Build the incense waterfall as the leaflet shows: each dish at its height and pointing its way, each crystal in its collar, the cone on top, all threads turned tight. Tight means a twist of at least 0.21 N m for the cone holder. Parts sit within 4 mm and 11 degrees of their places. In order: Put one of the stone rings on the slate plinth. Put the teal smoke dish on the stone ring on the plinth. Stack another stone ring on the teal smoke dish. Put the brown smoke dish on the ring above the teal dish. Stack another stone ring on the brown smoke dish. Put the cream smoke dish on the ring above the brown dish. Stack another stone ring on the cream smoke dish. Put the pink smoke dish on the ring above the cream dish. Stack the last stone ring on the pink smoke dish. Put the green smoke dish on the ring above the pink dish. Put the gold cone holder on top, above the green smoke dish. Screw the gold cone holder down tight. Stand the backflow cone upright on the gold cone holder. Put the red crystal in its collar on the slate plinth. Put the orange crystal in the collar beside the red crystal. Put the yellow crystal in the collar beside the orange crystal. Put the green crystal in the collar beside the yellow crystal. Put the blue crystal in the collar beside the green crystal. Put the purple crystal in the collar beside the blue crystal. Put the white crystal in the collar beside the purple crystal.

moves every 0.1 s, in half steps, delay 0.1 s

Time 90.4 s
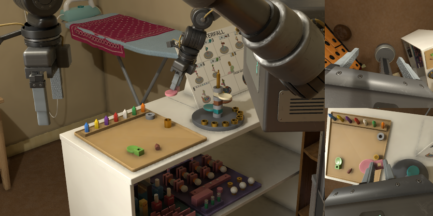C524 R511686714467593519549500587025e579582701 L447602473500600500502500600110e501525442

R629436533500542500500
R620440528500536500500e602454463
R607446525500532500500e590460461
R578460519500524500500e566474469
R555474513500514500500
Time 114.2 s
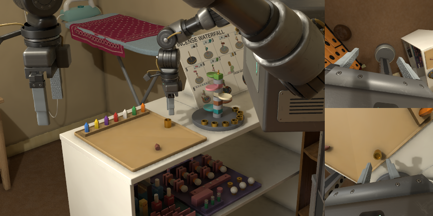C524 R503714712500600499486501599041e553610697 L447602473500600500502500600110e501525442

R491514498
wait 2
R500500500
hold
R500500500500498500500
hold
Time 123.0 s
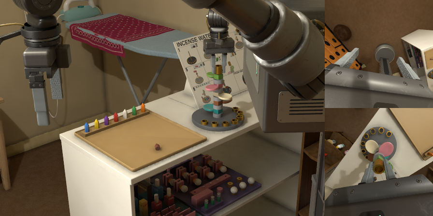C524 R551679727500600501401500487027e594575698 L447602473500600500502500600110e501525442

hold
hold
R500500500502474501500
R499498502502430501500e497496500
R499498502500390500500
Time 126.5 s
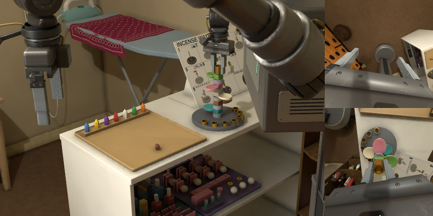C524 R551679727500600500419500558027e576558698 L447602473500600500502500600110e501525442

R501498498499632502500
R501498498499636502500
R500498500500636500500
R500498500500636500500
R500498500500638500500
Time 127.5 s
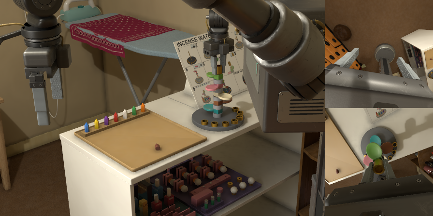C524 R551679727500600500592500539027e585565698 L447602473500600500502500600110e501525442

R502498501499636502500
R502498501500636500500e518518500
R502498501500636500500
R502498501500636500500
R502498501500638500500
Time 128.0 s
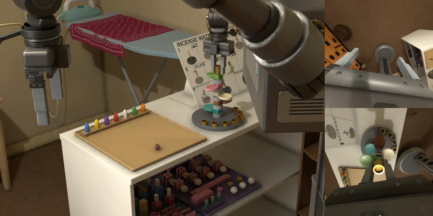C524 R551679727500600500577500436027e588568698 L447602473500600500502500600110e501525442

R502498501500638500500
R503498500500638500500
R503498500500638500500e517518499
R503498500500636500500
R503496500500636500500
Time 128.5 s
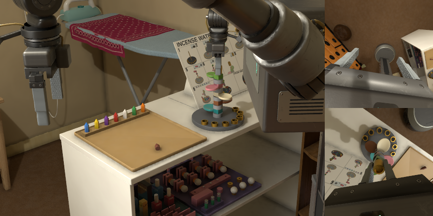C524 R551679727500600500476500403027e591572698 L447602473500600500502500600110e501525442

R503496500500638500500
R503496500500636500500
R503496500500636500500e511518499
R501496498500608500500
R501496498500562500500
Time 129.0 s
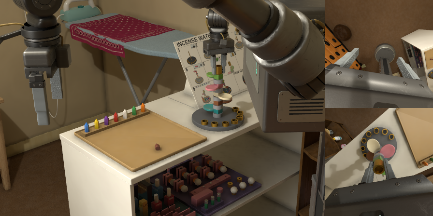C524 R551679727500600500402500478027e594575698 L447602473500600500502500600110e501525442

hold
hold
hold
R501496498500500500510
R501496498500500500509
hold
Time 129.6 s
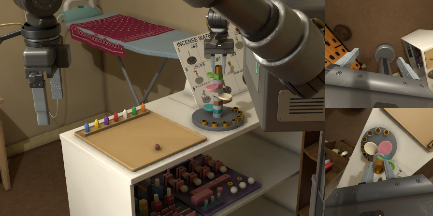C524 R551679727500600500400500506027e594577698 L447602473500600500502500600110e501525442

hold
R500500500500472500500
R500502500500426500500
R500500500500386500500
R498500499500368500500
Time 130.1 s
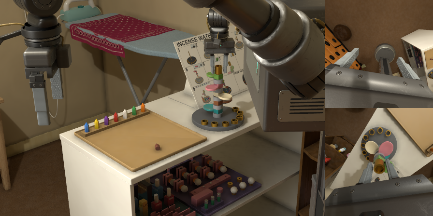C524 R552679727500600500401500487036e594576698 L447602473500600500502500600110e501525442

R498498499500364500500e492488501
R501500498500364500500
R500500500500364500500
R502500501500364500500
R500500500500364500500
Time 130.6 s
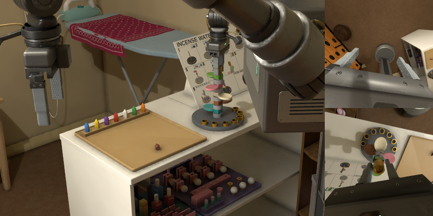C524 R552679727500600500465500406036e592572698 L447602473500600500502500600110e501525442

R500498500500364500500
R498498499502364501500e496488499
R500500500502364501500
R501500498500364500500
R501500498500366500500
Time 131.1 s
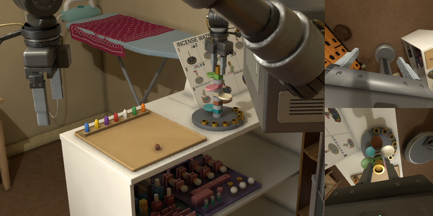C524 R551679727500600500569500427036e589569698 L447602473500600500502500600110e501525442

R500500500500364500500
R500500500500364500500
R500498500500364500500
R500498500502366501500e490488499
R500498500502364501500
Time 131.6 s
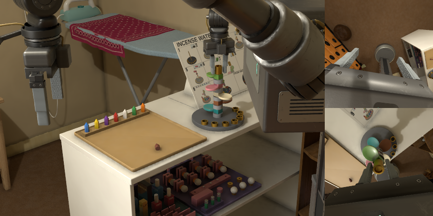C524 R551679727500600500596500528036e585565698 L447602473500600500502500600110e501525442

R500500500500364500500
R501500498500364500500
R500500500500364500500
R500500500500366500500
R500500500500364500500e487492500
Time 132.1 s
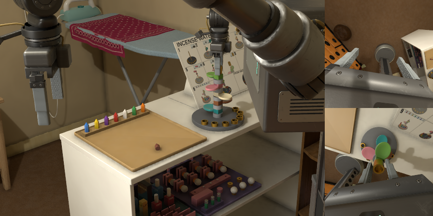C524 R552679727500600500518500598036e581561698 L447602473500600500502500600110e501525442

R500500500500364500500
R500500500500364500500
R501500498500390500464
R500498500499438502500
R500498500
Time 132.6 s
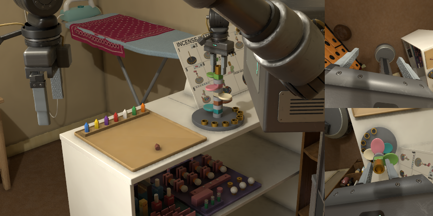C524 R551679727500600500423500564036e577559698 L447602473500600500502500600110e501525442

hold
hold
hold
R501500498500526500500
R501500498500574500500
R501500498500614500500
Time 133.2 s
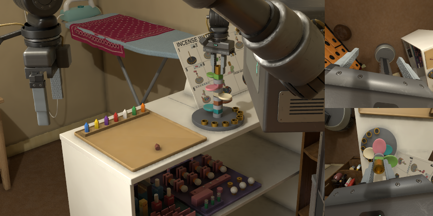C524 R551679727500600499419500559027e577559698 L447602473500600500502500600110e501525442

R501500498500634500500
R501500498500636500500
R501500498500636500500
R500498500500636500500e523516501
R500498500498636499500
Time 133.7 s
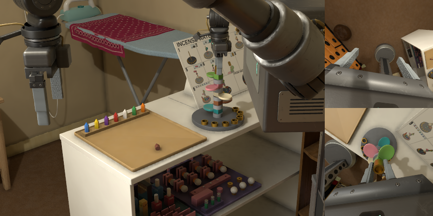C524 R551679727500600500507500600027e581561698 L447602473500600500502500600110e501525442

R500498500498636499500
R500498500500638500500
R502498501500638500500
R502498501500636500500
R502498501500636500500e521518500
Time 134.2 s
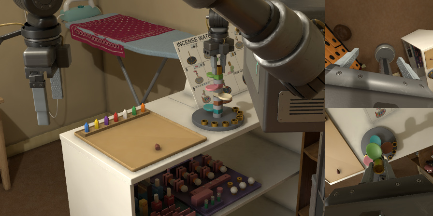C524 R551679727500600500592500538027e585564698 L447602473500600500502500600110e501525442

R502498501500636500500
R502498501500638500500
R502498501500636500500
R502498501500636500500
R502498501500636500500
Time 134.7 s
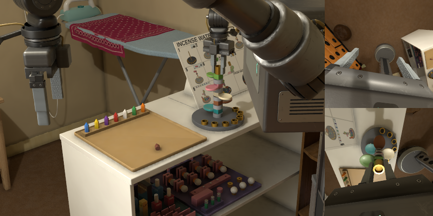C524 R551679727500600500575500434027e588568698 L447602473500600500502500600110e501525442

R502498501500636500500
R503498500500638500500e520518498
R503498500500638500500
R503498500500638500500
R503498500500636500500
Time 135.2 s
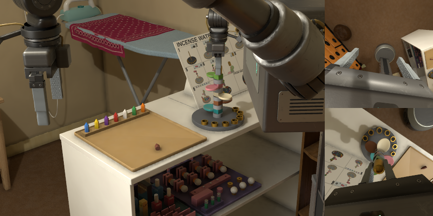C524 R551679727500600500474500403027e592572698 L447602473500600500502500600110e501525442

R503498500500634500500
R503498500500636500500
R503498500500636500500e511520499
R501498498500610500500
R501498498500564500500
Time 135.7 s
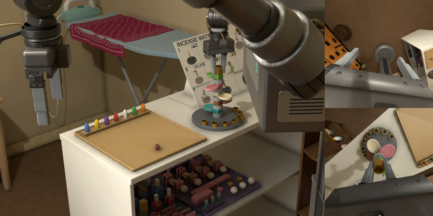C524 R551679727500600500402500479027e594575698 L447602473500600500502500600110e501525442

hold
hold
hold
R501498498500500500510
R501498498500500500509
hold
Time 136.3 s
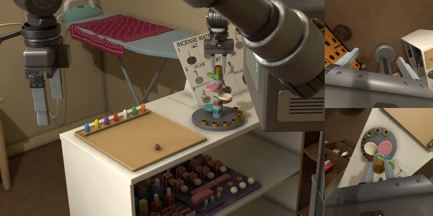C524 R551679727500600500400500507027e594577698 L447602473500600500502500600110e501525442

R500498500
R500498500500492500500
R499500502500450500500
R498500499500404500500
R498500499500372500500
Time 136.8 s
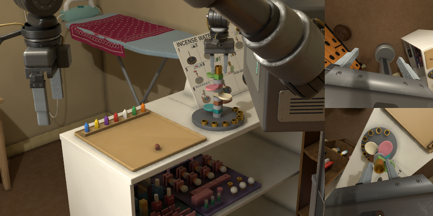C524 R552679727501600500400501498036e594576698 L447602473500600500502500600110e501525442

R501498498500364500500e492486501
R500498500500364500500
R502500501500364500500
R500500500500364500500
R500500500500364500500
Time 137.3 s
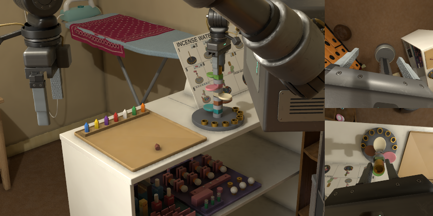C524 R552679727500600500464500407036e591572698 L447602473500600500502500600110e501525442

R500500500500364500500e496488499
R500500500500362500500
R500498500500364500500
R501498498500364500500
R501500498500364500500
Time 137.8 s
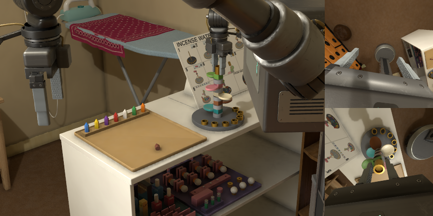C524 R551679727500600500559500419036e589569698 L447602473500600500502500600110e501525442

R500500500502364501500
R500500500502364501500
R500500500500366500500e490488499
R500500500500366500500
R500500500500364500500
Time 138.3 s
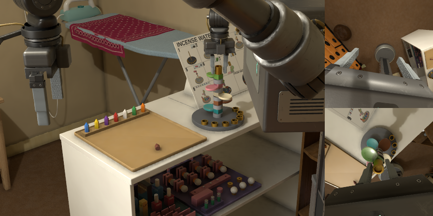C524 R551679727500600500596500527036e585565698 L447602473500600500502500600110e501525442

R500500500500364500500
R498498499500364500500
R498498499500364500500
R501500498500364500500e487490500
R500500500500362500500
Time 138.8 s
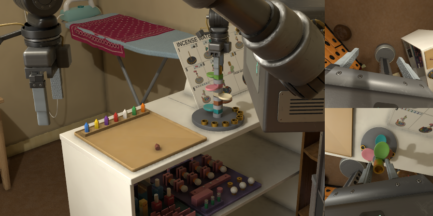C524 R551679727500600500530500595036e582562698 L447602473500600500502500600110e501525442

R500500500500364500500
R502500501500364500500
R501500498500372500464
R500500500499412502500
hold
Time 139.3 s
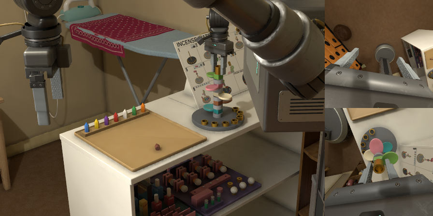C524 R552679727501600500428500570032e577559698 L447602473500600500502500600110e501525442

R501498498500492500500
R501498498500508500500
R501498498500550500500
R501498498500596500500
R501498498500628500500
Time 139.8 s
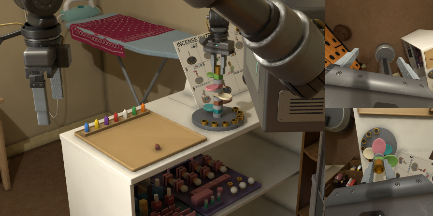C524 R551679727500600500423500564027e577558698 L447602473500600500502500600110e501525442

R501498498500634500500e526514501
R500498500500636500500
R500498500500636500500
R500498500500636500500
R500498500500636500500
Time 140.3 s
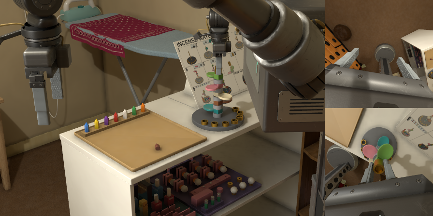C524 R551679727500600500518500598027e582562698 L447602473500600500502500600110e501525442

R500498500500638500500
R500498500500638500500e520520501
R502498501500638500500
R502498501500636500500
R502498501500636500500
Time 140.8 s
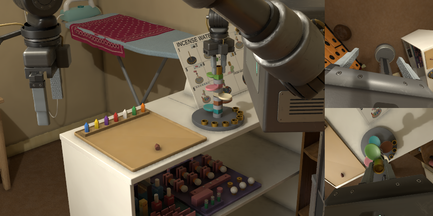C524 R551679727500600500596500527027e586565698 L447602473500600500502500600110e501525442

R502498501499638502500
R502498501499638502500
R502498501500636500500
R502498501500636500500e516520500
R502498501500636500500
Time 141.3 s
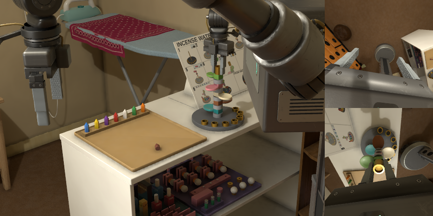C524 R551679727500600500567500426027e588568698 L447602473500600500502500600110e501525442

R503498500500636500500
R503498500500634500500
R503496500500636500500
R503496500500638500500
R503496500500638500500e514520499
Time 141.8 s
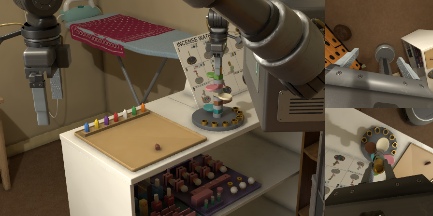C524 R551679727500600500465500406027e591572698 L447602473500600500502500600110e501525442

R503496500500636500500
R503496500500636500500
R501496498499630502500
R501496498499586502500
R501496498500540500500
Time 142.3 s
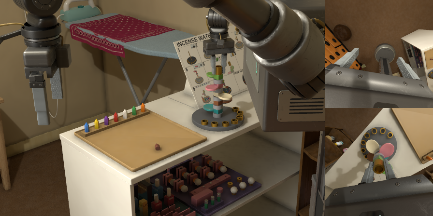C524 R551679727500600500401500490027e594576698 L447602473500600500502500600110e501525442

hold
hold
hold
R501496498500500500510
R501496498500500500508
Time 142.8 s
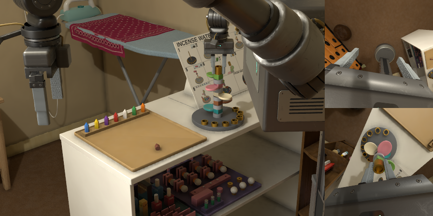C524 R551679727500600500400500507027e594576698 L447602473500600500502500600110e501525442

hold
hold
R500500500500472500500
R500502500500426500500
R500500500500384500500e494490500
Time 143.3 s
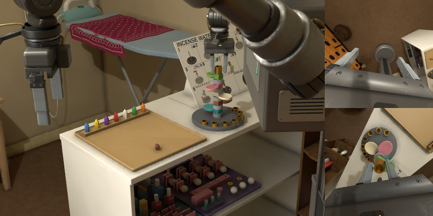C524 R552679727500600500400500498035e594576698 L447602473500600500502500600110e501525442

R500500500500366500500
R500498500500366500500
R500500500500364500500
R498500499500364500500
R500500500500364500500e492488501
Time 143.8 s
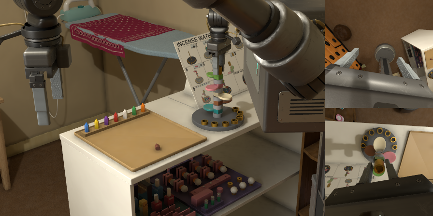C524 R552679727500600500464500407035e591572698 L447602473500600500502500600110e501525442

R500498500502364501500
R500500500502362501500
R501500498500362500500
R500500500500364500500
R500498500500364500500
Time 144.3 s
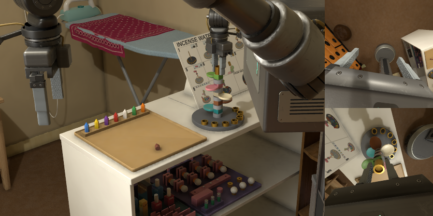C524 R552679727500600500559500419035e589569698 L447602473500600500502500600110e501525442

R500498500502364501500e490486499
R500500500500362500500
R501500498500364500500
R500500500500364500500
R500498500502364501500e490486499
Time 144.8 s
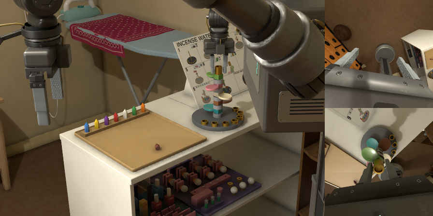C524 R552679727500600499596500527035e585565698 L447602473500600500502500600110e501525442

R500500500502364501500
R500500500502362501500
R501500498500364500500
R500498500500364500500
R500500500500364500500
